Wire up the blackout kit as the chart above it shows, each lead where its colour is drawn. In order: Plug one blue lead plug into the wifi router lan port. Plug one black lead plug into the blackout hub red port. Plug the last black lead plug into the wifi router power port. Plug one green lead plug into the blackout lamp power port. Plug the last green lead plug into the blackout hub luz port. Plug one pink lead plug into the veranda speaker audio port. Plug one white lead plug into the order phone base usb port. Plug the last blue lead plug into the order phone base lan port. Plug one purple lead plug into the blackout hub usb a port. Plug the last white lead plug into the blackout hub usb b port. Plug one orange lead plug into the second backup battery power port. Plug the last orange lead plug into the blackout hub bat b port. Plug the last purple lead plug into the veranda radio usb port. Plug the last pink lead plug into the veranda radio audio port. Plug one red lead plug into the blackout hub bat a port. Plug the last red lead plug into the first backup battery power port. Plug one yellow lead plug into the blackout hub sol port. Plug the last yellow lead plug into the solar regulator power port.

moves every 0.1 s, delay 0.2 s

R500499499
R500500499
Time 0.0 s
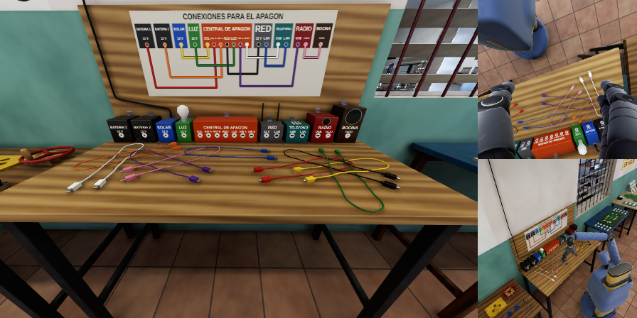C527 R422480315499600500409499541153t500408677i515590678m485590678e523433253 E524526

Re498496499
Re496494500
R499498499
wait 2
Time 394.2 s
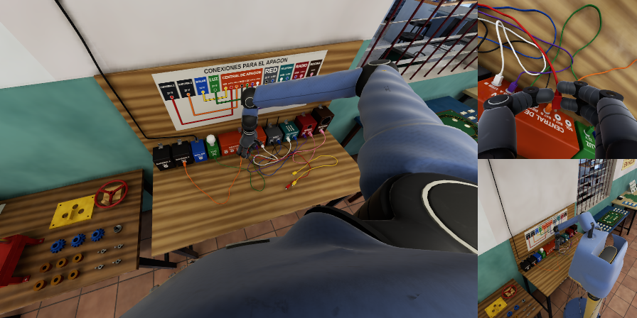C555 R506696397505600503424506436007t500483658i515508660m485516660e598575385 E480554

R471533508508518488500e426524513
R478528513506515489500e433511510
R485521517504512491500e444497508
R494511514503508495500e465491505
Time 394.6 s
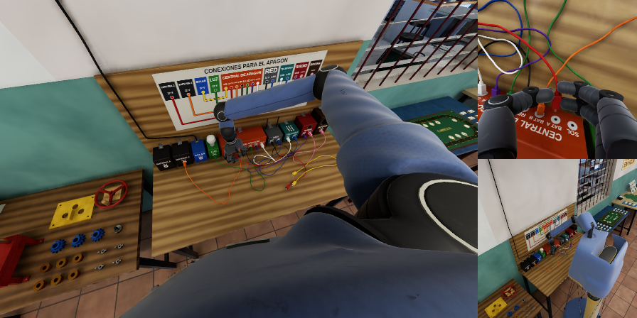C555 R492712400524597509410526464006t500483658i515508660m485516660e568583391 E480554

R498503505e487495502
Re499500500
Rt500508496i500493496m500493497
hold
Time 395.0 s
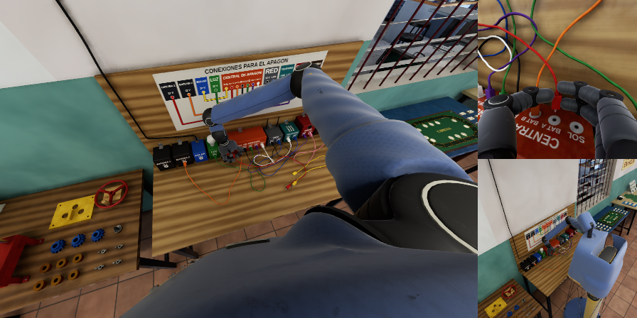C555 R491715404529595510409531471006t500483658i515508660m485516660e559581392 E480554

hold
hold
hold
hold
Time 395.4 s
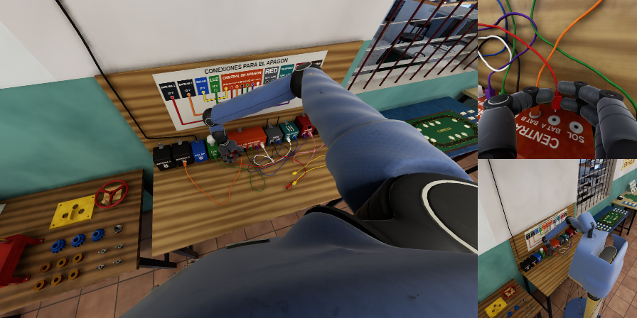C555 R491715404529595510409531471007t500483658i515508660m485516660e559581392 E480554

R499499503e496497501
R497499508501501500500e491492502
R496497508e491491502
R497497506500500500500e492490502
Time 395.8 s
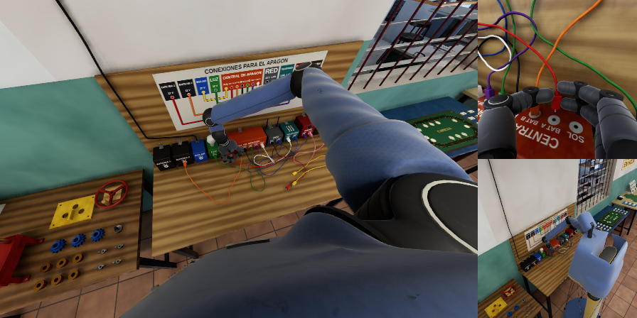C555 R490716406529595510409531472007t500483658i515508660m485516660e557579393 E480554

R498498504e492490502
R499498504e491490502
R498498504e494493501
R499498504e494494501
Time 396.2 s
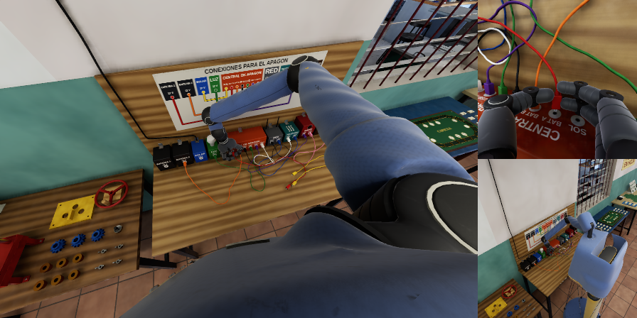C555 R490715408529595510409531472007t500483658i515508660m485516660e554574394 E480554

R498498505t500509496i500492496m500492497e494494501
R498498505t500510495i500491495m500491496e497500500
R497498506t500511494i500490495m500490495e496501500
R497499507e497502500
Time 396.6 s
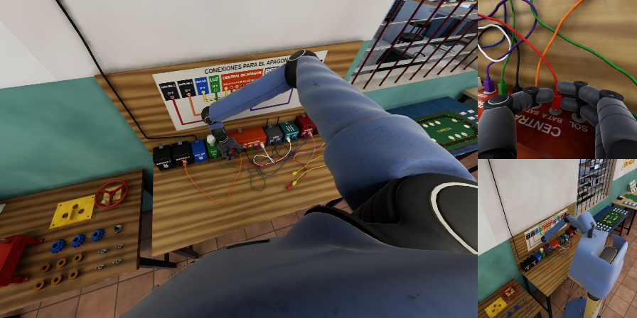C555 R489715410529595510409531472007t500483658i515508660m485516660e552571394 E480554

R497498508
R498498507
R497498507
hold
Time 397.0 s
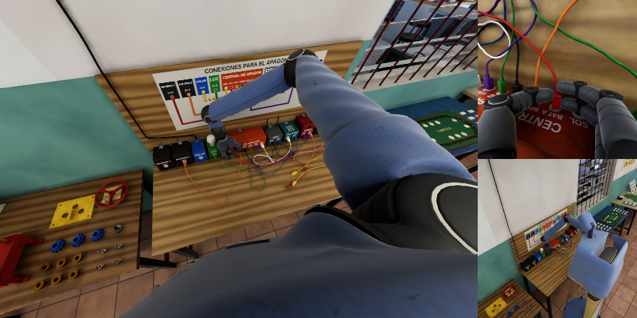C555 R489715412529595510409531472007t500483658i515508660m485515660e551571395 E480554

hold
R499498502
R500498498
hold
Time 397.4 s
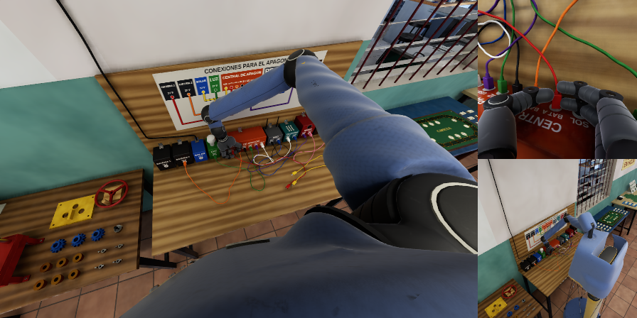C555 R489715412529595511409531472007t500483658i515508660m485515660e551571395 E480554

R499498498
hold
hold
Rt500510495i500493496m500492496
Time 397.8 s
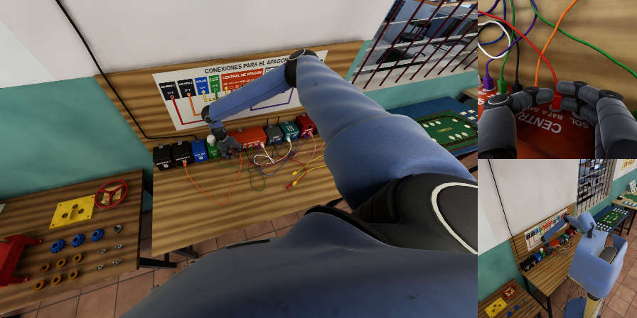C555 R489715411529595510409531472006t500483658i515508660m485515660e552571394 E480554

Rt500503498i500502498m500498498
Rt500496499i500511499m500505499
Rt500493500i500514500m500507500
Rt500493500i500512500m500507500
Rt500496501i500506501m500504501
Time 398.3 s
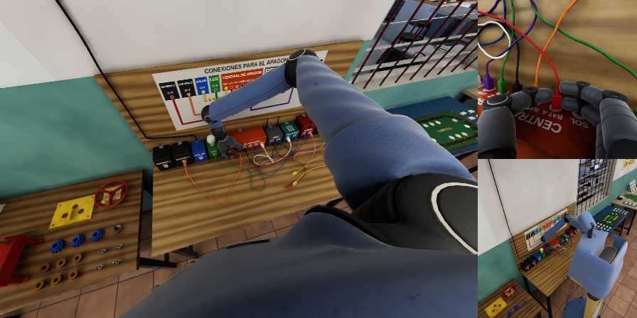C555 R489715411529595510409531472016t500479658i515517659m485519660e552571394 E480554

R500499499m500501500
hold
Rt500501500
hold
R499492496
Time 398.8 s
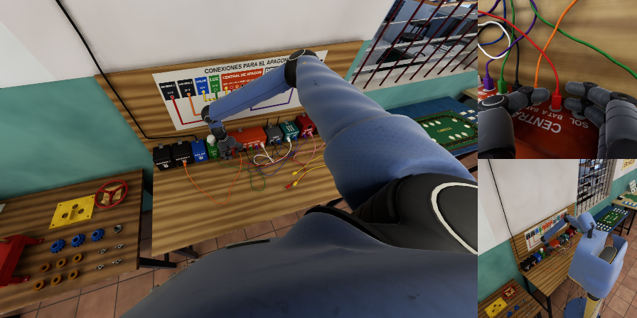C555 R489715411529595510409531472025t500476659i515523660m485523660e552571394 E480554

R498482491499498501500
R504476484498493505500e525478501
R516475476495486510500e551471499
R529478471494478512500e572475494
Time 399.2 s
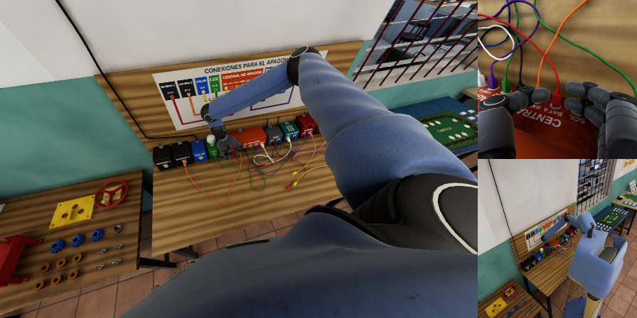C555 R490710407526596510410528467024t500476659i515523660m485523660e557567394 E480554

R543487468494472509500e576487488
R550494468495468506500e573492483
R551499469496466504500e569491481
R552501469497466502500
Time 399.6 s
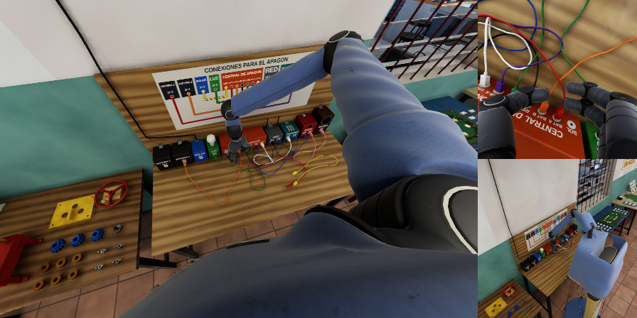C555 R508705394508599509431513428024t500476659i515523660m485523660e586560390 E480554

R552500470497467502500
R552497471497467502500
R553500470496466501500e564496468
R553499470496466500500
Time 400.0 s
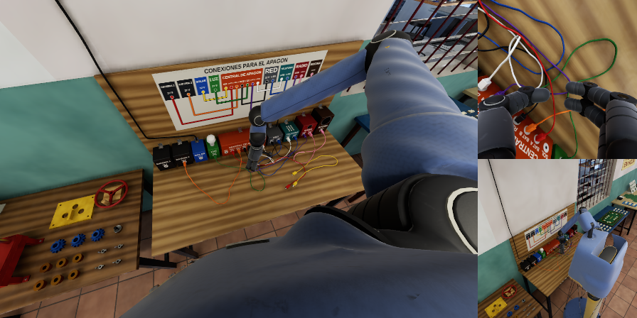C555 R527704383502600508468509406024t500476659i515523660m485523660e614556379 E480554

R552499471497467500500
R551500471497467500500e555497460
R551501471497466499500
R548506472497468499500
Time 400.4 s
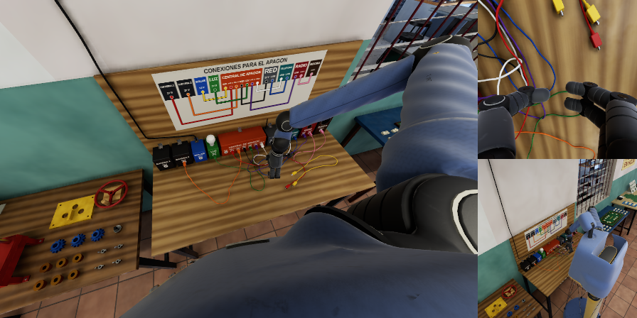C555 R552705369499600503524503403024t500476659i515523660m485523660e638554363 E480554

R545516474497471500500e543512458
R536522479498476501500e533517463
R525522485499484501500e524516473
R514516492500491500500e514514483
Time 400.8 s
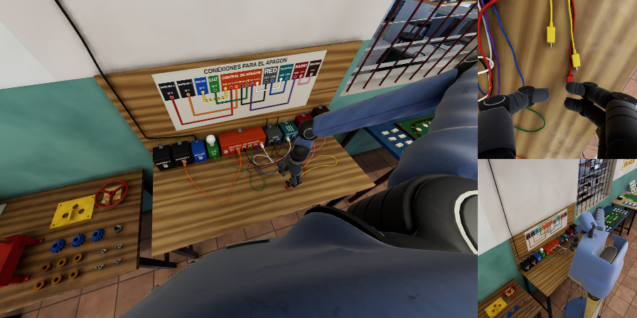C555 R570712359498600499560500420024t500476659i515523660m485523660e655558347 E480554

R505507497500496500500e507508491
Re503502496
hold
hold
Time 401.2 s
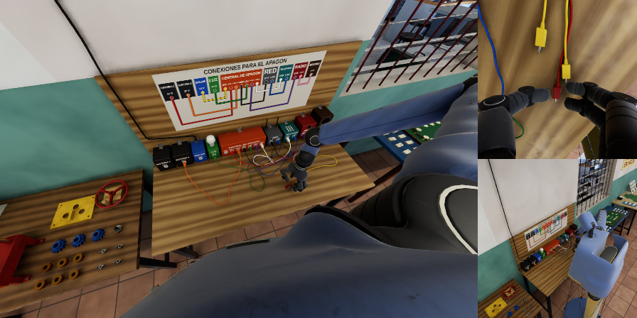C555 R573716358498600498564500423024t500476659i515523660m485523660e658562343 E480554

hold
R499505498500505500500
R499512498500510500500e502512497
R499515498500508500500e503517495
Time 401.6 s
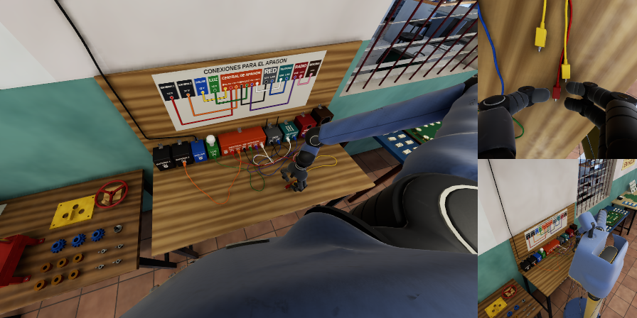C555 R572718358498600498560500420024t500476659i515523660m485523660e658562343 E480554

R500514498e502516495
R499512499e500512498
R499509499e501508498
R499504499e501506497
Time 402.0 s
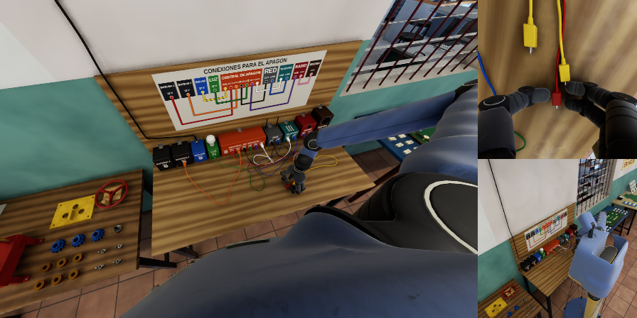C555 R572724358498600498556500417024t500476659i515523660m485523660e658568343 E480554

hold
hold
Rt500503500i500497501m500496500
Rt500504500i500496501m500495500
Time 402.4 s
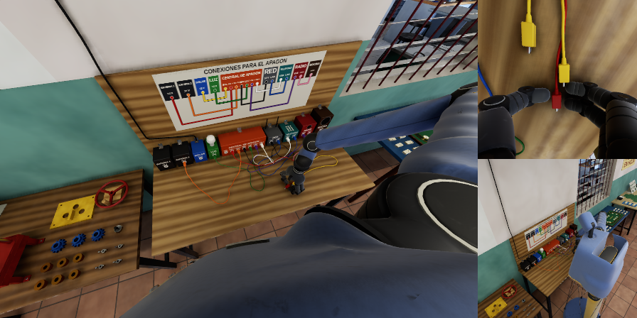C555 R573724358498600499556500417024t500476658i515522659m485523660e658570342 E480554

hold
Rt500503500i500496501m500496500
Ri500496501m500496500
Rt500498500m500500501
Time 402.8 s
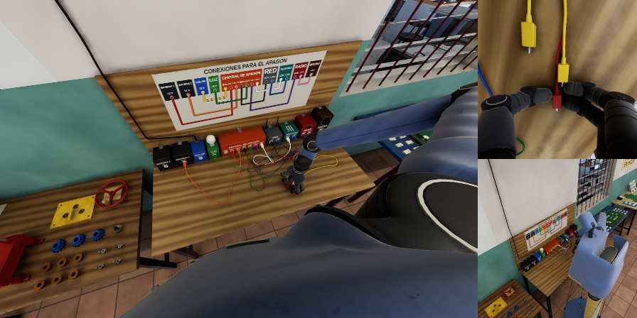C555 R573724358498600499556500417016t500480658i515518659m485518660e658570342 E480554

Ri500496501m500501500
Rt500503499i500499500m500498499
Rt500508497i500497499m500495498
Rt500511495i500495497m500492496
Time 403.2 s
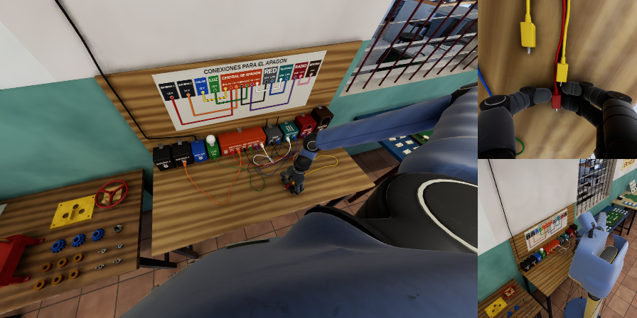C555 R573724358498600498556500417014t500480657i515516659m485517659e658570342 E480554

Rt500509496i500495498
Ri500495499m500491497
Rt500507497m500490497
Rt500508497i500496499
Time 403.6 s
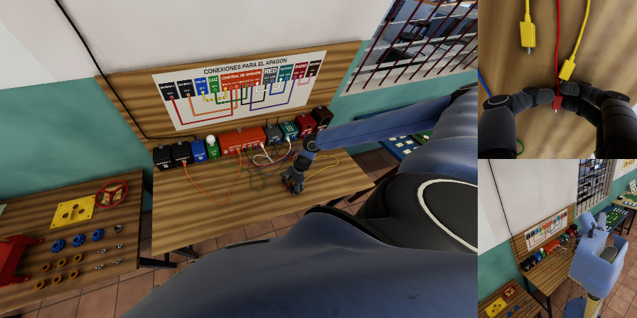C555 R573724358498600498556500417008t500484656i515512657m485516658e658570342 E480554

hold
hold
R499490499
R498477500
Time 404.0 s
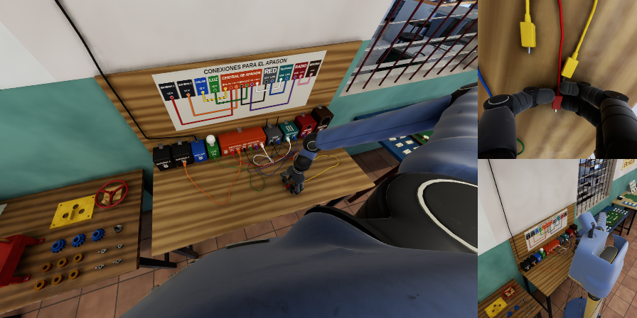C555 R573724358498600498556500417008t500484657i515512658m485516659e658570342 E480554

R495461505500502500500t500509496i500495498m500489496
R492449511500504499500
R489443517500505498500e503483499
R487442520500506498500e500482503
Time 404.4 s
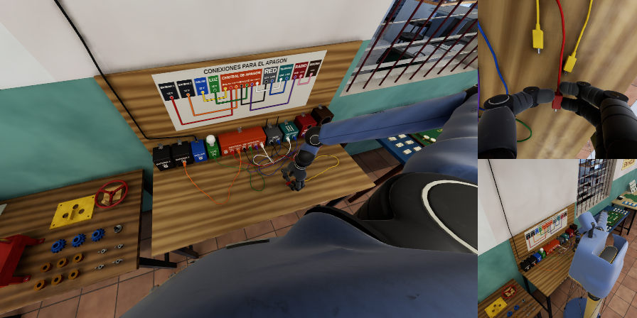C555 R571709360497600499554501416008t500484658i515512658m485516660e661565338 E480554

R485441523500507499500e496482505
R483442522500508498500e494482510
R474448519500510498500e484484521
R463457517500512498500
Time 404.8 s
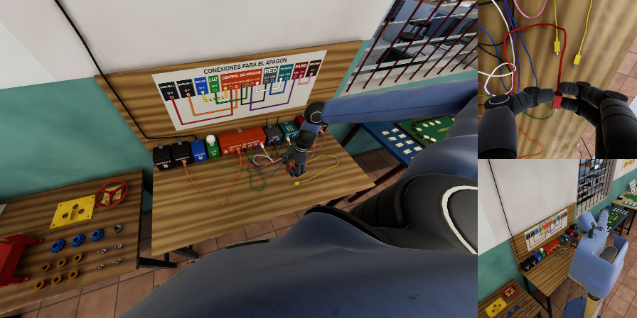C555 R565685370498600500545501411007t500484658i515511658m485516660e661557340 E480554

R449475511500514499500
R439491505499516499500
R436502500499517499500e444500551
R436506500500516500500e442501547
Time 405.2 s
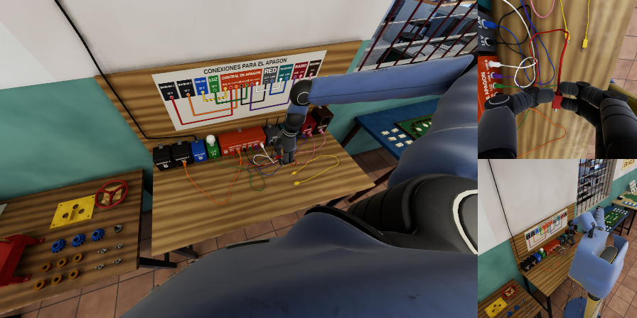C555 R545674375500600500526500403007t500484658i515511658m485516660e644553358 E480554

R437507498500516500500e443505542
R438507497500516500500e443507537
R438507498500516500500e442507533
R437507499500516501500
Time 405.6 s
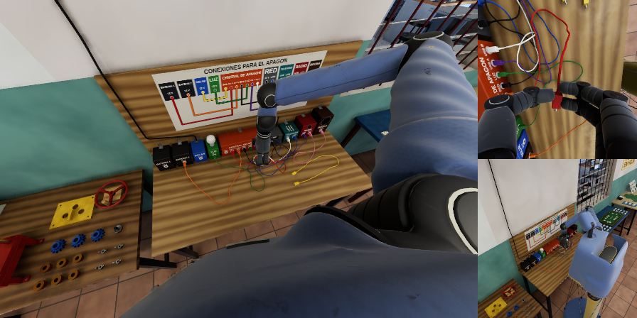C555 R515677375501600500498500400007t500484658i515511658m485516660e618554377 E480554

R437507499501516501500
R438507498501516500500
R437507498500516500500e439512518
R436507499500517501500e439511514
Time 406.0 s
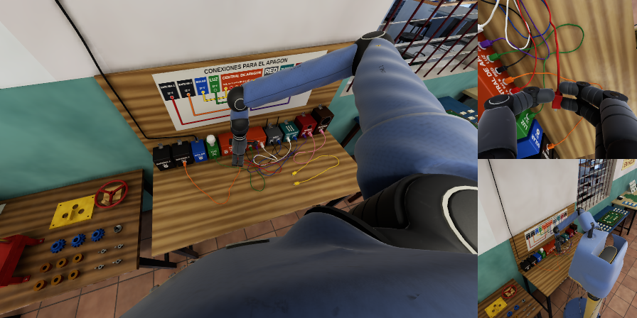C555 R492681375501600500477500403007t500484658i515511658m485516660e591559389 E480554

R436507499501517501500e442510511
R438508498501516501500
R438507497500516500500e440507505
R437508497500516500500e436495503
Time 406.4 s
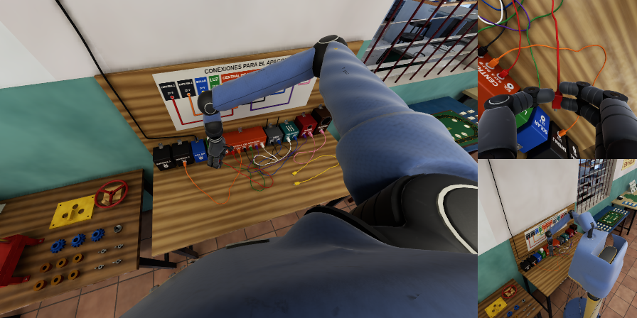C555 R461685375500600499451500413007t500484658i515511658m485516660e564563394 E480554

R437509497501515501500e437501499
R438512495501515501500e444511496
R441516492500514501500
R442519489500513501500
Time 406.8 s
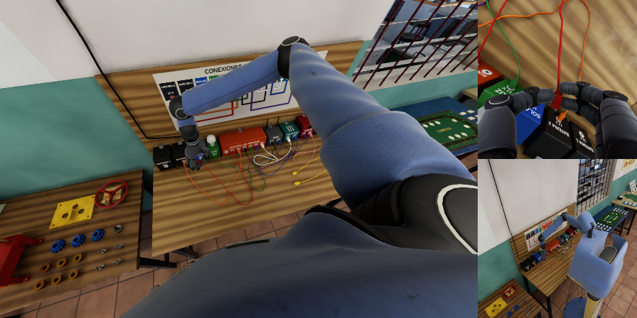C555 R438690374500600499434500425007t500484658i515511658m485516660e536564394 E480554

R442520488500513501500
R442522487500512501500e449525484
R443523487499512501500e448524481
R444523488499513501500e452525479
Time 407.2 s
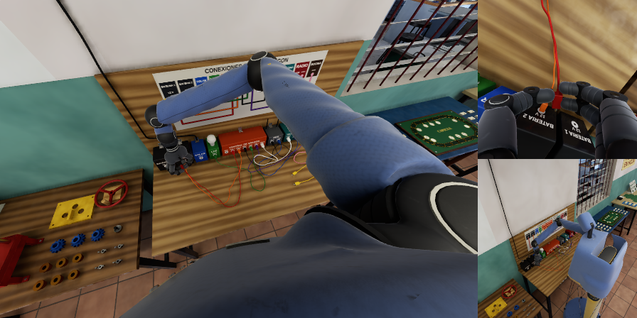C555 R410700369500600497420498441007t500484658i515511658m485516660e512574388 E480554

R447526497500515502500e457527478
R455528507500516502500
R472524516500514502500
R488518519500511502500
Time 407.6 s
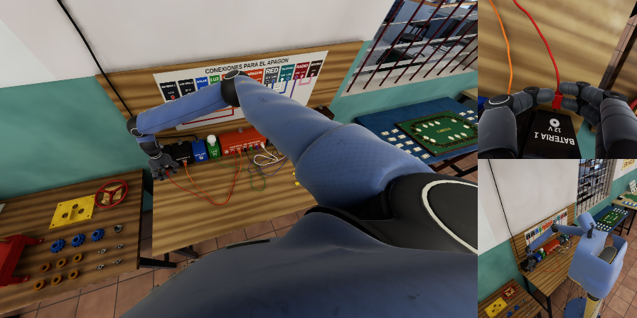C555 R391710369499600496409497458007t500484658i515511658m485516660e493585379 E480554

R497509514
R501502506501502501500
hold
hold
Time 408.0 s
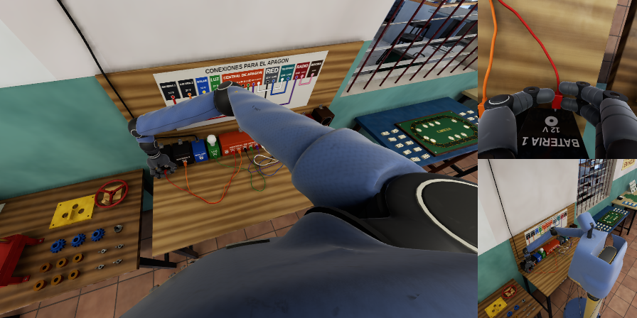C555 R387715374497600495406496467007t500484658i515511658m485516660e491589377 E480554

hold
hold
R500500499
hold
hold
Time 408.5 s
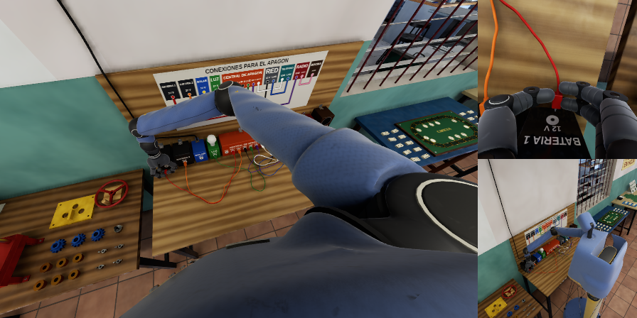C555 R388715374497600496406495467007t500484658i515511658m485516660e491589377 E480554

hold
R500498503503500500500
R500498507506501500500
R499498507505501500500
R498499505
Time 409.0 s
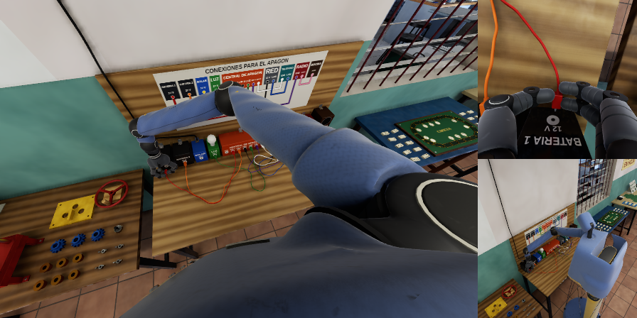C555 R388715375497600499406496467007t500484658i515511658m485516660e491589377 E480554

R498499505
R498499504
R499499504
R499499504
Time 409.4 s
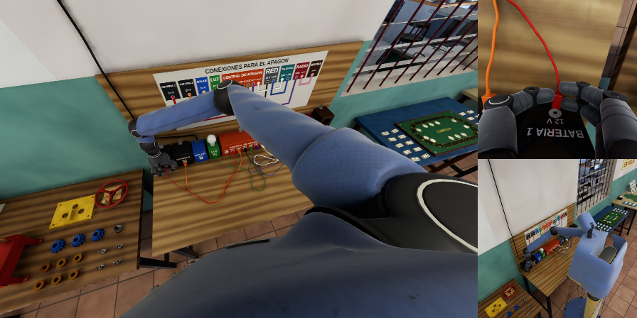C555 R387715378497600502405497468007t500484658i515511658m485516660e490588377 E480554

R499499504
R498499505
R498499506
R498499507
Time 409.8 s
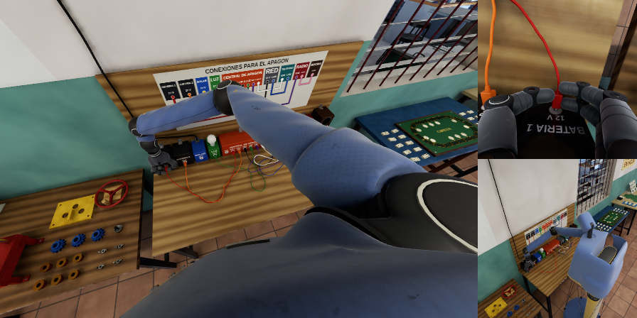C555 R387715380497600502405497468007t500484658i515511658m485516660e490588377 E480554

R498499508
R498499509
R498499507
hold
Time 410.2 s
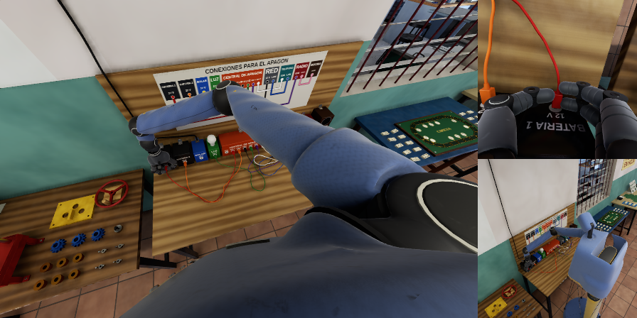C555 R386715382497600502405497468007t500484658i515511658m485516660e489588377 E480554

hold
R500498501
R501498498
R501498497
